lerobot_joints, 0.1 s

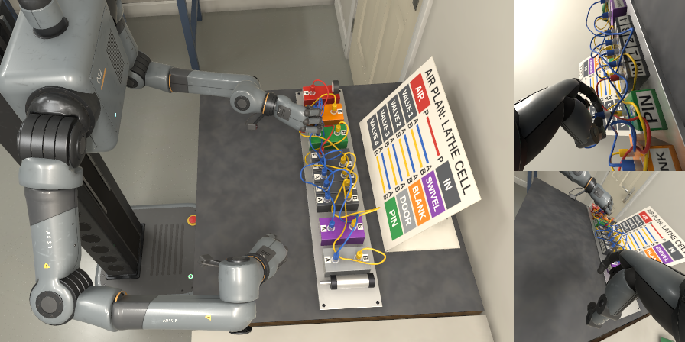R joints -10 49 11 98 -97 75 117, 438 -345 121, 0 1 -100, 57 82 1, 39, tips 17 8 115, 27 84 117, 6 44 75, -13 40 66. L joints -3 6 -13 95 -153 10 98, 612 78 109, 86 29 -42, -43 85 -30, 1, tips 16 -33 108, 25 -56 110, 6 -45 63, -14 -43 56. Torso joints 722. Base. Camera 453 -737 1137, -2 54 -84, 100 -3 -5
{"right_j1.pos": -10.4, "right_j2.pos": 48.8, "right_j3.pos": 11.2, "right_j4.pos": 97.9, "right_j5.pos": -97.4, "right_j6.pos": 75.2, "right_j7.pos": 117.3, "right_grip.pos": 41, "right_thumb_x.pos": 16.7, "right_thumb_y.pos": 8.2, "right_thumb_z.pos": 115.3, "right_index_x.pos": 27.2, "right_index_y.pos": 84.0, "right_index_z.pos": 117.0, "right_middle_x.pos": 5.6, "right_middle_y.pos": 44.0, "right_middle_z.pos": 75.1, "right_ring_x.pos": -13.1, "right_ring_y.pos": 40.1, "right_ring_z.pos": 66.4, "left_j1.pos": -2.6, "left_j2.pos": 6.3, "left_j3.pos": -13.3, "left_j4.pos": 94.6, "left_j5.pos": -153.0, "left_j6.pos": 10.1, "left_j7.pos": 98.5, "left_grip.pos": 1, "left_thumb_x.pos": 15.9, "left_thumb_y.pos": -33.4, "left_thumb_z.pos": 107.6, "left_index_x.pos": 24.7, "left_index_y.pos": -55.8, "left_index_z.pos": 109.7, "left_middle_x.pos": 5.6, "left_middle_y.pos": -45.3, "left_middle_z.pos": 63.0, "left_ring_x.pos": -13.6, "left_ring_y.pos": -43.1, "left_ring_z.pos": 56.2, "t1.pos": 722.4, "forward.pos": 0.0, "left.pos": 0.0, "turn_left.pos": 0.0}

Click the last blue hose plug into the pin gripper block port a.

{"right_j1.pos": -10.4, "right_j2.pos": 48.8, "right_j3.pos": 11.2, "right_j4.pos": 97.9, "right_j5.pos": -97.3, "right_j6.pos": 75.2, "right_j7.pos": 117.3, "right_grip.pos": 42, "right_thumb_x.pos": 16.7, "right_thumb_y.pos": 8.1, "right_thumb_z.pos": 115.3, "right_index_x.pos": 27.2, "right_index_y.pos": 84.4, "right_index_z.pos": 117.1, "right_middle_x.pos": 5.6, "right_middle_y.pos": 44.1, "right_middle_z.pos": 75.0, "right_ring_x.pos": -13.3, "right_ring_y.pos": 40.2, "right_ring_z.pos": 66.1, "left_j1.pos": -2.7, "left_j2.pos": 6.3, "left_j3.pos": -13.4, "left_j4.pos": 94.5, "left_j5.pos": -152.9, "left_j6.pos": 10.0, "left_j7.pos": 98.4, "left_grip.pos": 1, "left_thumb_x.pos": 19.1, "left_thumb_y.pos": -43.3, "left_thumb_z.pos": 102.6, "left_index_x.pos": 23.7, "left_index_y.pos": -44.8, "left_index_z.pos": 101.6, "left_middle_x.pos": 5.6, "left_middle_y.pos": -45.2, "left_middle_z.pos": 61.9, "left_ring_x.pos": -13.5, "left_ring_y.pos": -43.6, "left_ring_z.pos": 55.2, "t1.pos": 722.3, "forward.pos": 0.0, "left.pos": 0.0, "turn_left.pos": 0.0}
